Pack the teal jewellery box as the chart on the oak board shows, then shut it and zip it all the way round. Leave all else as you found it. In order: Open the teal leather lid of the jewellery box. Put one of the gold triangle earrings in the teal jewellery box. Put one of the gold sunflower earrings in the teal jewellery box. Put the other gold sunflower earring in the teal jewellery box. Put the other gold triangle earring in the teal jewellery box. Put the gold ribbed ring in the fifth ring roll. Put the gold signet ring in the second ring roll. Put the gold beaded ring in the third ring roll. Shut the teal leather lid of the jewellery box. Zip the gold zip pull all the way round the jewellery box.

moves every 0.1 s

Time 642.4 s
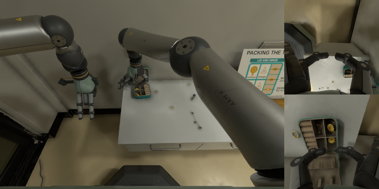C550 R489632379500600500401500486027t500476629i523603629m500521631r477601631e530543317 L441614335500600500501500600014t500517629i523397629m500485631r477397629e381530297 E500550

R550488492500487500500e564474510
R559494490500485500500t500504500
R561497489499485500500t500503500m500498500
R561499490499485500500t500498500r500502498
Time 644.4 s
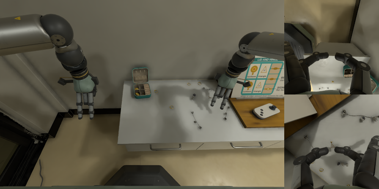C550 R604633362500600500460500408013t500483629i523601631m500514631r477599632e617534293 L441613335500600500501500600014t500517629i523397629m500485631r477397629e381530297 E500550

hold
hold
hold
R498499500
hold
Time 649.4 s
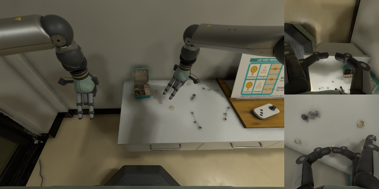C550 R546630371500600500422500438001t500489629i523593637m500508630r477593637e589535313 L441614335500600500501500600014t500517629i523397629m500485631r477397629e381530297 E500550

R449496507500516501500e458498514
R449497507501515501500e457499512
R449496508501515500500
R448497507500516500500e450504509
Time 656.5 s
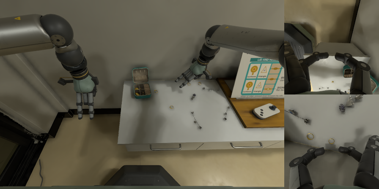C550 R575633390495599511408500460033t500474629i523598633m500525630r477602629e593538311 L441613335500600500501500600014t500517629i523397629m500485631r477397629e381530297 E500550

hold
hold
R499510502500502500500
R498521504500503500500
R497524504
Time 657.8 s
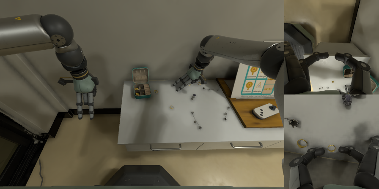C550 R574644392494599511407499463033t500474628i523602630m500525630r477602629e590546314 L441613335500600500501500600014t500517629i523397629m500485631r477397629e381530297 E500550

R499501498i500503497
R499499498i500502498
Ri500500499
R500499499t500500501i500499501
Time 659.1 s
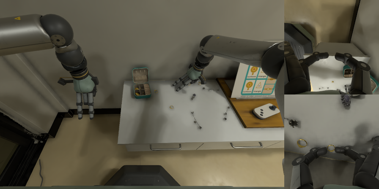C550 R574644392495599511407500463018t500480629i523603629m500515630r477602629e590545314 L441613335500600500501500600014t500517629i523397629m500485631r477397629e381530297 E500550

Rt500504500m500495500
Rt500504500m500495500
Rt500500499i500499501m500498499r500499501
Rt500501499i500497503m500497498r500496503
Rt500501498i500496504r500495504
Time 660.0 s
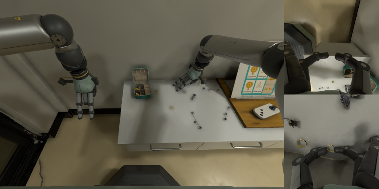C550 R574644392495599511407499463015t500481629i523601631m500513631r477596635e590545314 L441613335500600500501500600014t500517629i523397629m500485631r477397629e381530297 E500550

Ri500494505r500499501 L504499499501501499500e502498501
R501496499i500494505r500501499 L523496496505511494500t500499500e503486497
R501491499 L544493493510522489500e502481494
R501483498i500496503 L554491491514527488500e501490497
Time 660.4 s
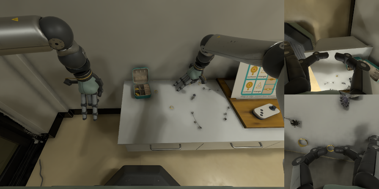C550 R574643391495599511407499463015t500481629i523596635m500513631r477594637e590544314 L451612334509599507517492598014t500517629i523397629m500485631r477397629e381525295 E500550

R498477496500498500500 L556492491516528488500e501503502
R486477486497488503500 L556493492517527488500e501512506
R473481477495478507500i500498501m500497498 L555494493518526489500e504513509
R466485472494473510500 L556496494520526490500e509512512
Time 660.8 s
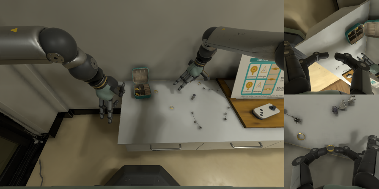C550 R568634386489599506415494448015t500481629i523594636m500513631r477592638e593538312 L475609331531592522550464579013t500516629i523397629m500485631r477397629e383527298 E500550

R465488470495472511500t500501500i500497502 L555499495521524491500e513513515
R463490470496472512500 L547503497519520493500
R463490470497472513500 L536507500516515495500
R463491470498473514500t500503499i500499501m500496499 L524513505509509497500
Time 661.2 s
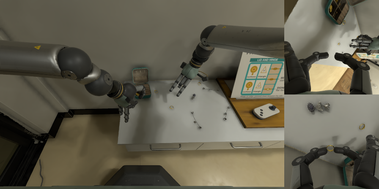C550 R552629373472596492446478419014t500480629i523592638m500512630r477592638e595534310 L495611330548581534564441549013t500516629i523397629m500485631r477397629e389533304 E500550

R463492470499474515500 L516516507
R463493470500474515500 L508511505
R462492470501474516500
R462492470502475518500
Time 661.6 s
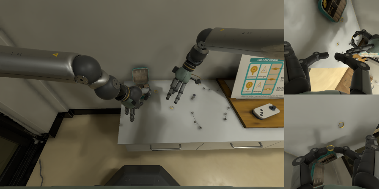C550 R535626360458588478488471405014t500481629i523591638m500513631r477592638e597534309 L500615332550579534565439545013t500516629i523397629m500485631r477397629e392537307 E500550

R463493470503476519500 L499499499501500500500
R463494470504477519500 L500500499
R463494470504478519500
R463494470505479521500
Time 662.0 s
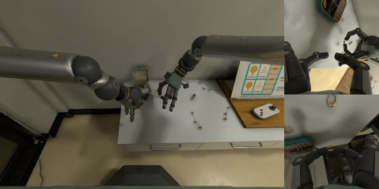C550 R518623347445576466529479407014t500481629i523591638m500513631r477592638e598538309 L500615332550579535565439545013t500516629i523397629m500485631r477397629e392537307 E500550

R463494471506480521500
R469495475506484518500
R476496481505488515500
R487497490502494509500
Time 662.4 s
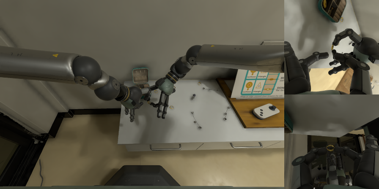C550 R506621337437564457553496416014t500481629i523591638m500513631r477592638e599543309 L500615332550579535565439545013t500516629i523397629m500485631r477397629e392537307 E500550

hold
R500499499
hold
hold
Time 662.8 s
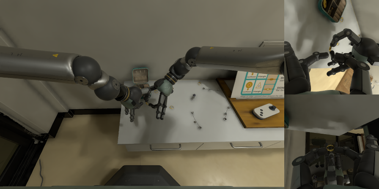C550 R504621335435561455556500417014t500481629i523591638m500513631r477592638e599544309 L500615332550579535565439545013t500516629i523397629m500485631r477397629e392537307 E500550

hold
L500504499
L500509498
L502510500
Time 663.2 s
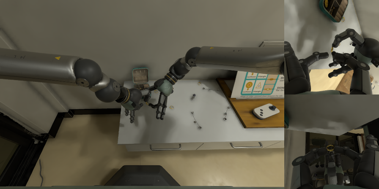C550 R504621335435561455556500417014t500481629i523591638m500513631r477592638e599544309 L500618332550579535565439545013t500516629i523397629m500485631r477397629e392539308 E500550

L505508502
L506508503
L505507503
L503504502
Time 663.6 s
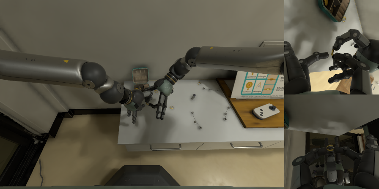C550 R504621335435561455556500417014t500481629i523591638m500513631r477592638e599544309 L502621334550579535565439545013t500516629i523397629m500485631r477397629e394541309 E500550

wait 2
Lt500499500m500502500
Lt500496500m500505500
hold
Lt500496500m500505500
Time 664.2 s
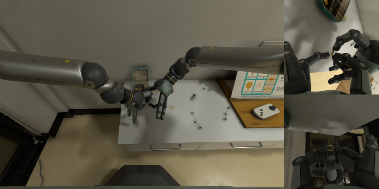C550 R504621335435561455556500417014t500481629i523591638m500513631r477592638e599544309 L502622334550579535565439545008t500514629i523397629m500489631r477397629e394542310 E500550

Lt500496500m500505500
Lm500505500
Lt500496500m500505500
Lt500496500
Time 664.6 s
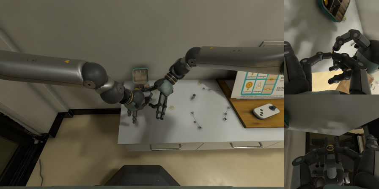C550 R504621335435561455556500417014t500481629i523591638m500513631r477592638e599544309 L502622334550579535565439545000t500510629i523397629m500494631r477397629e394542310 E500550

Lt500501500m500501499
Lt500500499i500502502m500504497r500502502
Li500504503r500504503
Lt500498499i500505504m500504498r500505504
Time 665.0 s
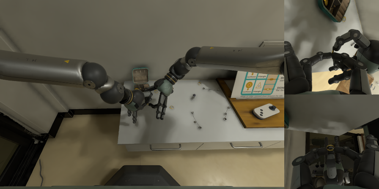C550 R504621335435561455556500417014t500481629i523591638m500512631r477592638e599544309 L502622334550579535565439545000t500511629i523399631m500494631r477399631e394542310 E500550

Li500504503r500504503
Rt500502499m500497498r500503498 Li500506504r500506504
Rt500501500m500499499r500501499 Li500506504r500506504
Rt500499500m500501500r500501500 Li500505504r500505504
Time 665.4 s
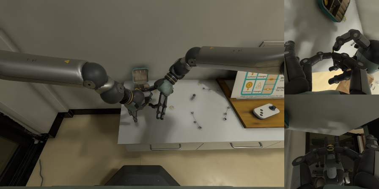C550 R504621335435561455556500417014t500481629i523591638m500513631r477593637e599544309 L502622334550579535565439545000t500511629i523406636m500494631r477406636e394542310 E500550

Rr500499501
Rt500498500m500502500
Rt500497500i500504497m500505500r500502498
Rt500496500i500507494m500507500r500506495
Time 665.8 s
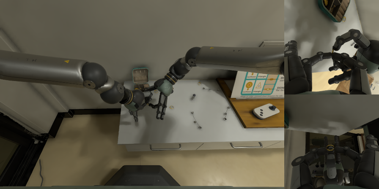C550 R504621335435561455556500417017t500480629i523591638m500514631r477592638e599544309 L502622334550579535565439545000t500511629i523408638m500494631r477408638e394542310 E500550

Rt500498500i500509493r500508494
Rt500500499i500508494r500508494
Rt500501500
Ri500503498r500503497
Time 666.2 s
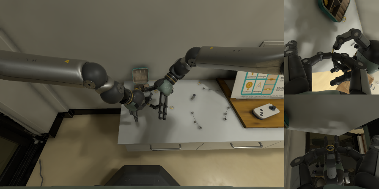C550 R504621335435561455556500417025t500478629i523601630m500520631r477601631e599544309 L502622334550579535565439545000t500511629i523408638m500494631r477408638e394542310 E500550

hold
Rr500503497
hold
Ri500502498
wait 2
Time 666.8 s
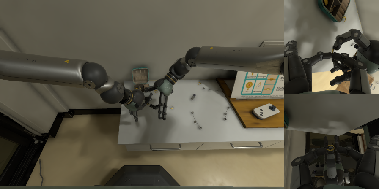C550 R504621335435561455556500417024t500478629i523601631m500520631r477600631e599544309 L502622334550579535565439545000t500511629i523408638m500494631r477408638e394542310 E500550

R508491505t500497500m500503500
R520483510501501497500t500496500m500504500 L500499502499498500500
R537481508503506485500 L501500519492488502500i500500499r500500499
R550484502505512471500e511454482 L502502537486477504500i500499499r500499499e536486517
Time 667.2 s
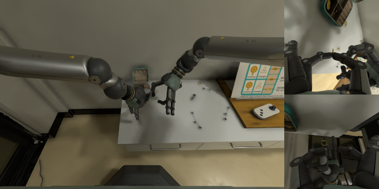C550 R513616338439568459553496415030t500475629i523601631m500523631r477600631e602537307 L502622337547581535562442553000t500511629i523409638m500494631r477409638e397541311 E500550

R557488496507517466500e511453478 L504502545484472505500i500499499r500499499
R559491493509519465500 L503503546485470505500
R560494491511520466500 L503504546487469506500
R557495491513520468500 L502505546489469507500
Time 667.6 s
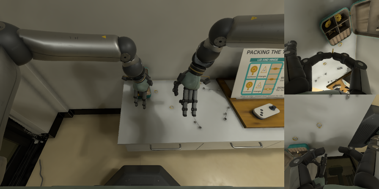C550 R542612336477596486518490402032t500474629i523601631m500524631r477600631e608520296 L503625360522593530530464588000t500511629i523408637m500494631r477408637e417537318 E500550

R549496492512518473500 L503506545491468507500
R537498493510514480500e499484491 L502509542492468507500e565501506
R521499496506508488500e497490496 L502511535495473506500e561501501
L501509527498479505500e550505498
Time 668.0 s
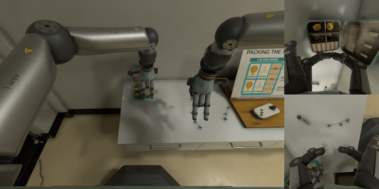C550 R555611334500600500499500400032t500474629i523601631m500524631r477600631e610513290 L503629377500597524493476597000t500511629i523408637m500494631r477408637e443537321 E500550

L500506514499489503500e528507498
L499502504500496501500
hold
hold
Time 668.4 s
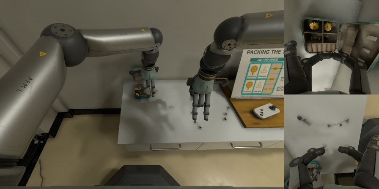C550 R555611334500600500499500400032t500474629i523601631m500524631r477600631e609513291 L503630380497597523486476596000t500511629i523408637m500494631r477408637e450539320 E500550

hold
R499499499501500500500
hold
hold
hold
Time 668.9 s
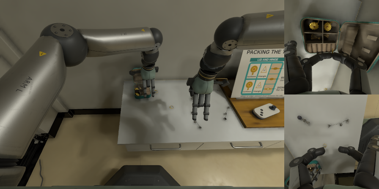C550 R555611334500600501499501400032t500474629i523601631m500524631r477600631e609513290 L503630380497597524487476596000t500511629i523408637m500494631r477408637e450539320 E500550

L499503500
L500508500500501500500
L501511500
L501510500
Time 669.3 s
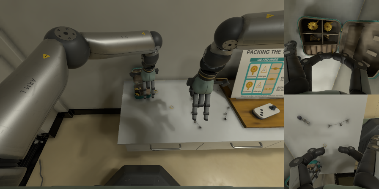C550 R555611334500600501499501400032t500474629i523601631m500524631r477600631e609513290 L504634380497597523487476596000t500511629i523408637m500494631r477408637e450540320 E500550

L500508499
L500506499
L499503502
L499501505
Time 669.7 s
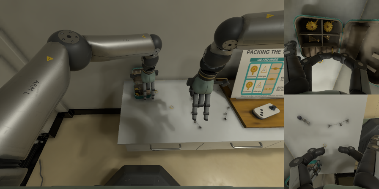C550 R555611334500600501499501400032t500474629i523601631m500524631r477600631e609513290 L504636381497597524487476596000t500511629i523408637m500494631r477408637e451542320 E500550

L499501503
L499501501m500502499
Lt500499500m500501500
L499500499t500501500m500499500
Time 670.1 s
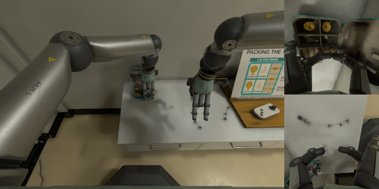C550 R555611334500600501499501400032t500474629i523601631m500524631r477600631e609513290 L504637382497597524488476596000t500511630i523408637m500494631r477408637e452543320 E500550

hold
Lt500502500m500498500
Lt500502500i500496497m500496500r500496497
Li500494495r500494495
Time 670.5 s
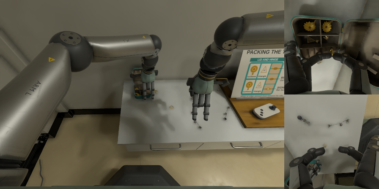C550 R555612334500600501499501400032t500474629i523601631m500524631r477600631e609513290 L504637381497597524488476596002t500512630i523407637m500492631r477407637e452543320 E500550

hold
Lt500497499i500492494m500503499r500492494
L500494498500497499500t500494499m500505499
L500490496500491498500m500505500
